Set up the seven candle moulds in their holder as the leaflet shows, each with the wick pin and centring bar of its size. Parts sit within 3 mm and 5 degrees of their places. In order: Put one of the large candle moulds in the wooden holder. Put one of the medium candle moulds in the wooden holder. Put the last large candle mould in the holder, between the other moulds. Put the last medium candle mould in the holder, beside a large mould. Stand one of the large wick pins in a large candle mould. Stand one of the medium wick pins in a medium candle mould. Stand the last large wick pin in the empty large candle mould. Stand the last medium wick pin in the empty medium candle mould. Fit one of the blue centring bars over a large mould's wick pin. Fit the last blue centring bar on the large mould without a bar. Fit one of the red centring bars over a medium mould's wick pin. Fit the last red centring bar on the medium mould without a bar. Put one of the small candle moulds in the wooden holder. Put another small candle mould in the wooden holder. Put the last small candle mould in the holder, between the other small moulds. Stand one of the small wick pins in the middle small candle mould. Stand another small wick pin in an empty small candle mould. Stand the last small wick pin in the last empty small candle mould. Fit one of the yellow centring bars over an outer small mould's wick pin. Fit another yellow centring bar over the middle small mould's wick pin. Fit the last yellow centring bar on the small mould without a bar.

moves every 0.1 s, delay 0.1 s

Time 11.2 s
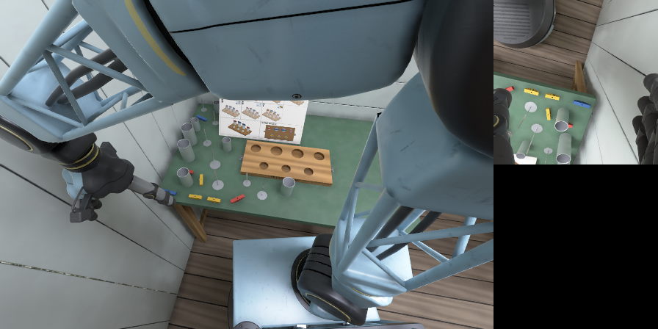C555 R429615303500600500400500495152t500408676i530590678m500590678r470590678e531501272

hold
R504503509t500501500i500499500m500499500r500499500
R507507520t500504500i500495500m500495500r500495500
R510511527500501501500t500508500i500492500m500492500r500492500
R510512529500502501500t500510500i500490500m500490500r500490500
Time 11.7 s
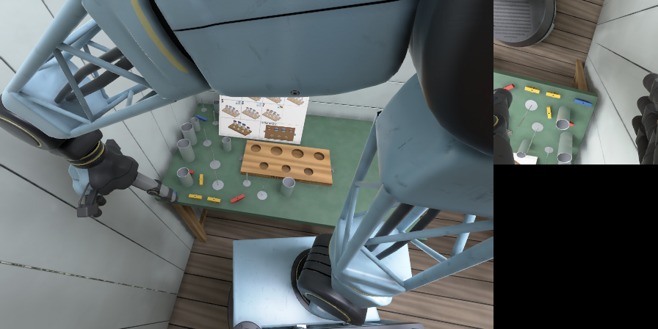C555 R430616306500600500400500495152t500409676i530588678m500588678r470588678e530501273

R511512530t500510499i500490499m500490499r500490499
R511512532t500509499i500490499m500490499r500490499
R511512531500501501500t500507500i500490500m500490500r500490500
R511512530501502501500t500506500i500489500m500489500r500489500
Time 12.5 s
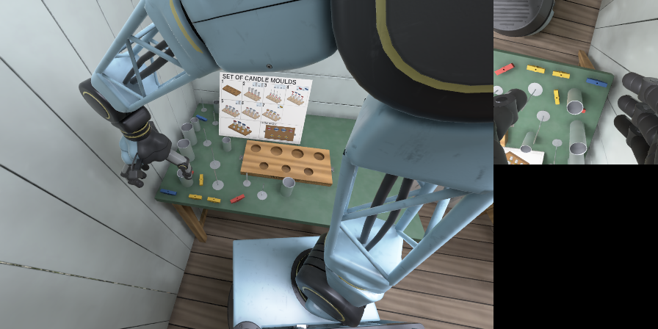C555 R439628334498600499400498499109t500429676i530561678m500561678r470561678e526503282

R505512532501502501500t500509499i500488500m500488500r500488500
R504512532500503501500t500510500i500495500m500495500r500495500
R502513532t500510500i500495500m500495500r500495500
R500513532501502501500t500511500
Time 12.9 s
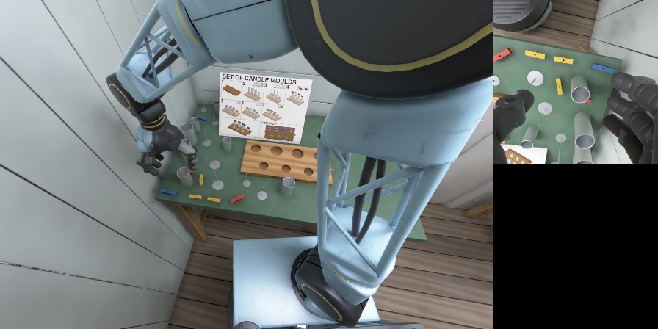C555 R441633347497600499400497503087t500439676i530549678m500549678r470549678e522505289

R499513532501502501500t500511500
R498513532501502501500t500502500i500497500m500497500r500497500
R496513531501502502500t500510500i500493500m500493500r500493500
R494513531501502502500t500502500i500499500m500499500r500499500
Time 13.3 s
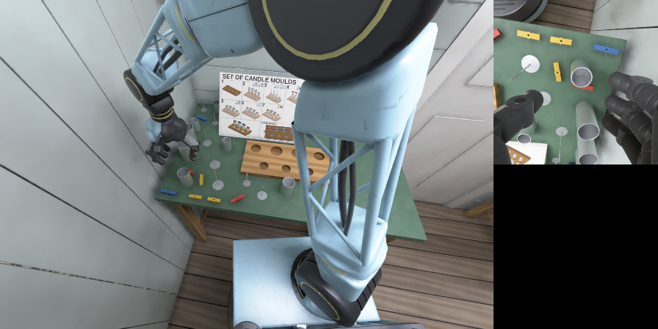C555 R440639360496600500400496505075t500448676i530546678m500546678r470546678e517509298

R494513531500502501500t500505500i500499500m500499500r500499500
R492512531500502501500t500501500i500503500m500503500r500503500e484512520
R491513531501502501500t500500501
R491513530501502501500t500499500
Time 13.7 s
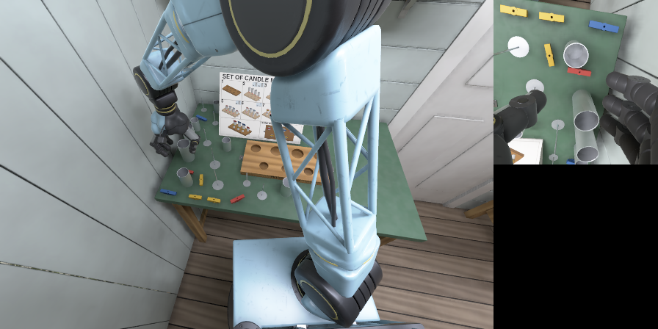C555 R437644373494600500401494508070t500452676i530545678m500545678r470545678e511514307

R492514530
R492515530501502501500
R491516529
R491517527501501502500
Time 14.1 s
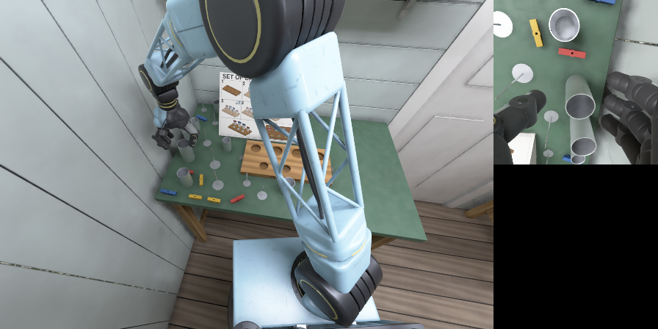C555 R433650386493600501401493511072t500451676i530546678m500546678r470546678e505521316

R494518522
R497517514500501501500
R498510507
hold
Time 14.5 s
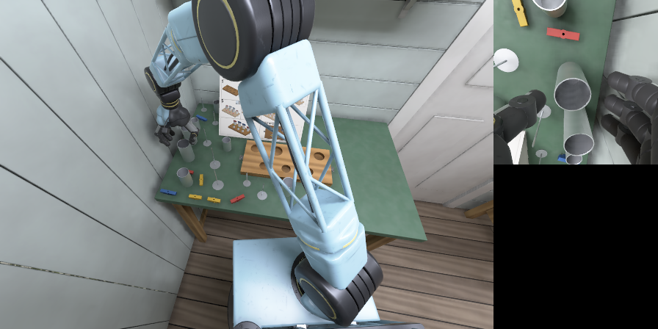C555 R431657394492600500401492512072t500451676i530546678m500546678r470546678e502525322

hold
hold
R502507501t500502500i500498500m500498500r500498500
R504514502i500499500m500499500r500499500
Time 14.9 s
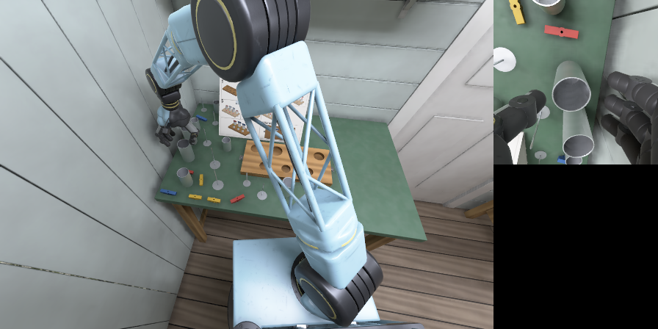C555 R430658395492600501401492512072t500451676i530546678m500546678r470546678e502526323

R503519503t500507500i500497500m500497500r500497500
R501519502t500503500
R501517500t500505500i500494500m500494500r500494500
R501514500t500506500i500492500m500492500r500492500
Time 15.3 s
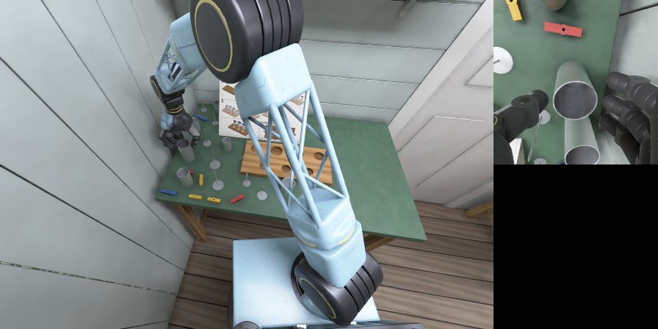C555 R431664395492600501401492512066t500455676i530544678m500544678r470544678e500528326

R500508500t500510500i500489500m500489500r500489500
Rt500502500i500499500m500499500r500499500
Rt500506499i500498500m500498500r500498500
Rt500510498i500498499m500496499r500498499
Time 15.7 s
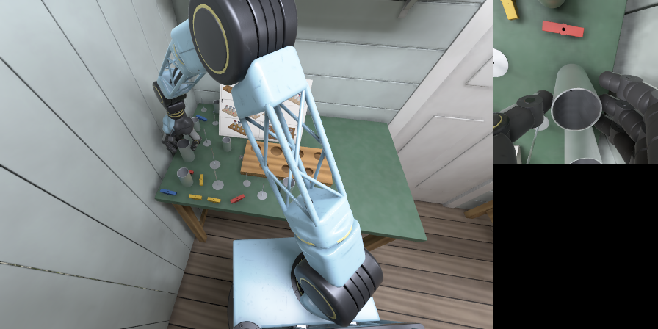C555 R432668395492600501401492512053t500460676i530535678m500537678r470535678e499530327

Rt500513497i500495499m500493499r500495499
Rm500493498
R501498500t500512497i500494499m500488498r500494499
R501490500i500495499m500486497r500495499
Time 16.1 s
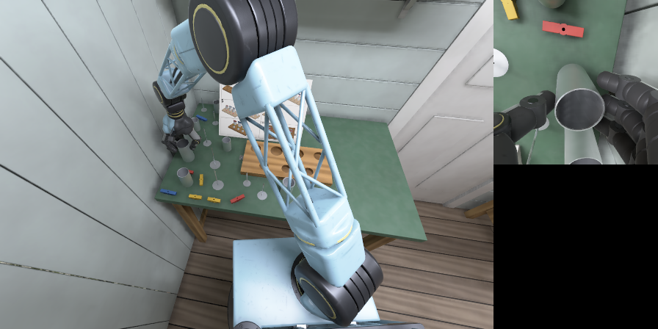C555 R431668395492600501401492512051t500465675i530533677m500539678r470533677e499530327

R503480500
R510468502i500497500m500484498r500497500
R520462505t500511498m500484497e517483485
R536463509
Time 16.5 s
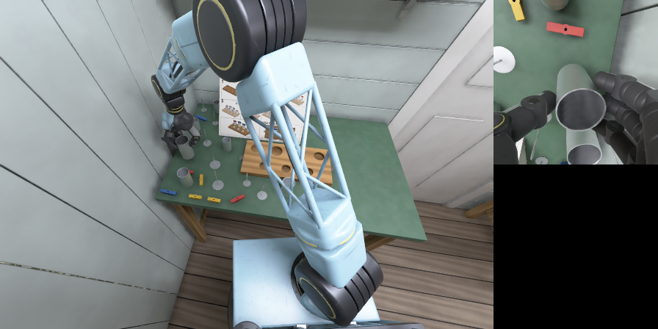C555 R434659396492600501401492512051t500466675i530528677m500540679r470528677e505524323

R548470511
R558481514
R561488515t500510498m500487498
R562495514t500508498
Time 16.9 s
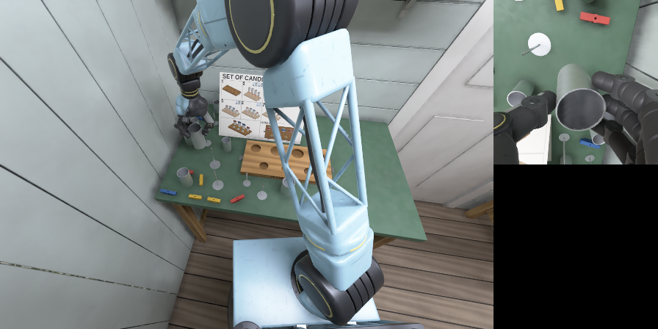C555 R455648401492600501401492512050t500466675i530527677m500540679r470527677e517517319

R563498514i500501500r500501500
R564499512t500507499m500488498
R564499509t500506499
R564499505m500487498
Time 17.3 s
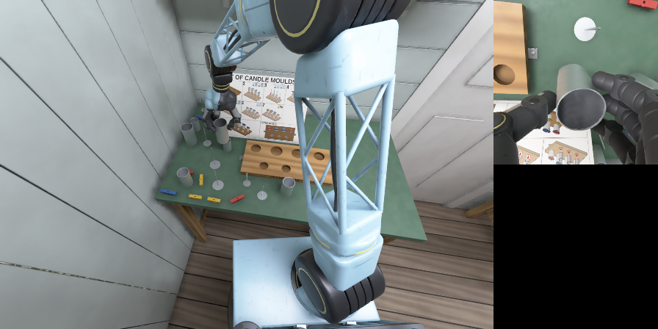C555 R481647406491600501401491512051t500466676i530528677m500540679r470528677e529514318

R564499502m500486497e520492491
R565500499500500499500
R565499496
R565499493m500488498
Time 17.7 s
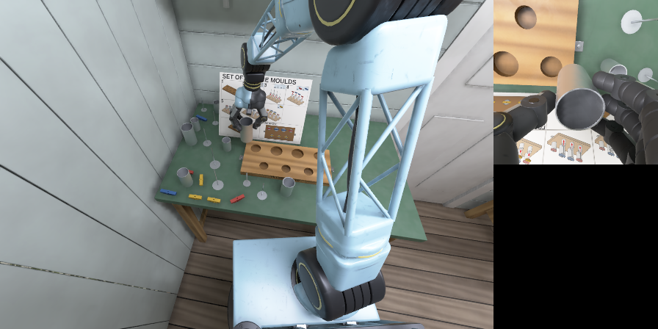C555 R505647407491600501401491512051t500465676i530528677m500539679r470528677e536512315

R564499491
R563500488i500501500
R562502487
R562505486
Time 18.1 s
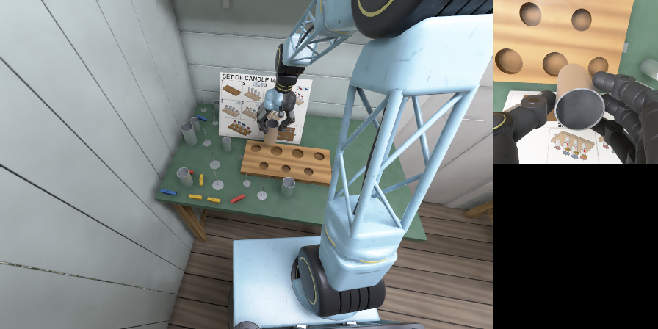C555 R532647403491600501401491512051t500465676i530528677m500539679r470528677e545509310

R559509487
R550515489
R537520492
R521521495
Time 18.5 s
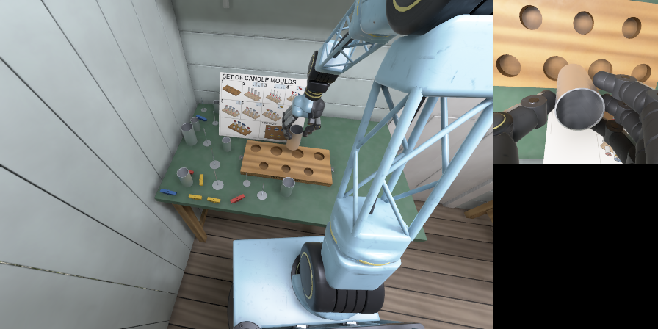C555 R556651398491600501401491512051t500465676i530529677m500539679r470528677e552508309

R509518498
R502510499
R500503500
hold
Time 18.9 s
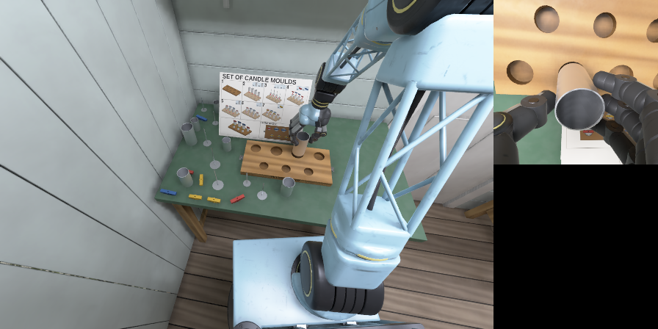C555 R562658396492600501401492512051t500465676i530529677m500539679r470528677e554510313

hold
R500505500
R501510500
R501511500
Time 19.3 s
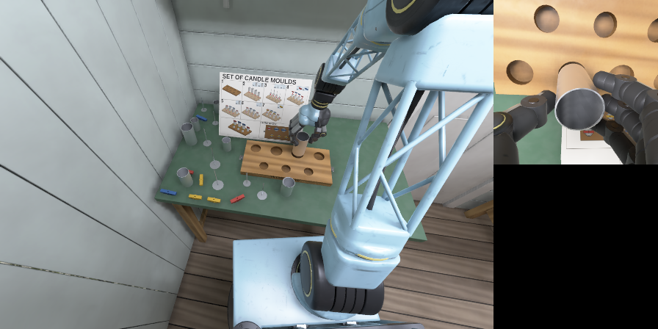C555 R562659397492600501401492512051t500465676i530529677m500539679r470528677e554510314

R500509500
R499510499
R500512499
R500508500
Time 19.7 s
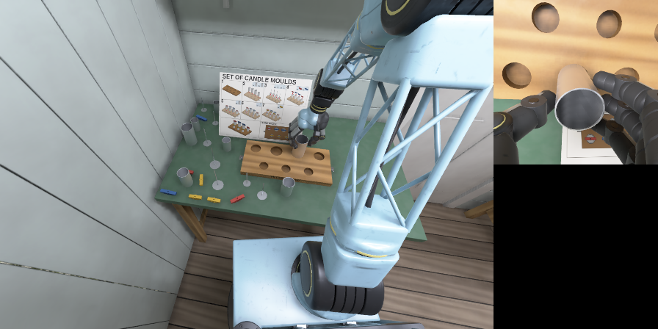C555 R562665396492600501401492512051t500465676i530529677m500539679r470528677e555512318

hold
hold
Rt500508498m500487497
Rt500506498m500490498
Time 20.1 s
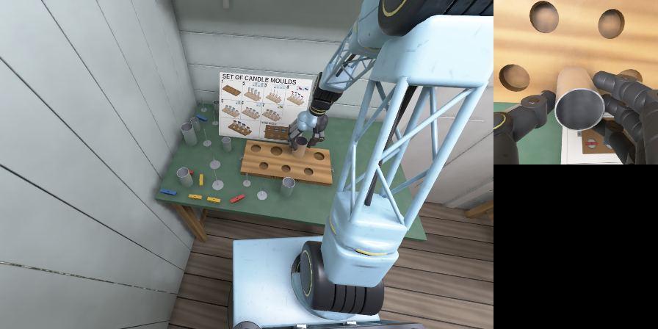C555 R562666397492600501401492512051t500465676i530529677m500539679r470528677e555512318

Rt500502500m500497500
Rt500499500m500501500
R500500500i500501500r500501500
Rt500499500i500502500m500501500r500502500
Rt500499500m500501500
Rt500497500i500504500m500503500r500504500
Rt500493500i500509501m500506500r500510501
Rt500490500i500511501m500507500r500512501
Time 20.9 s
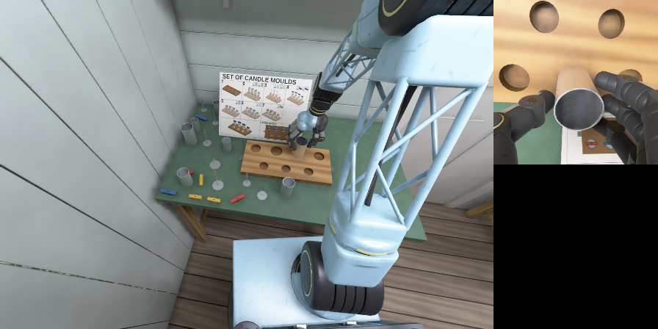C555 R562666397492600501401492512059t500461676i530533677m500543679r470532677e555512318

Rt500493500i500510501m500504500r500510501
Rm500501499
Rt500499499m500498499r500503500
hold
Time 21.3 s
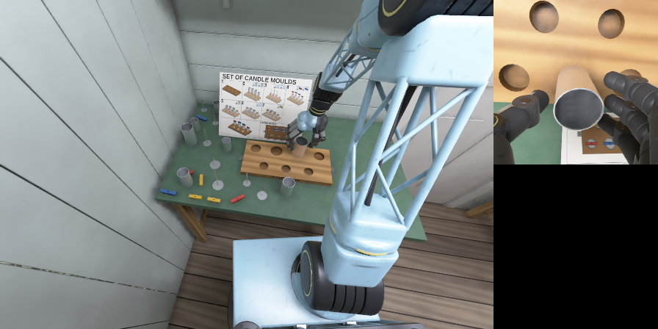C555 R562666397492600501401492512067t500454675i530543678m500544678r470543678e555512318

Rm500497500
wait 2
R500489500
R498477499t500501500
R488470496
R475471493
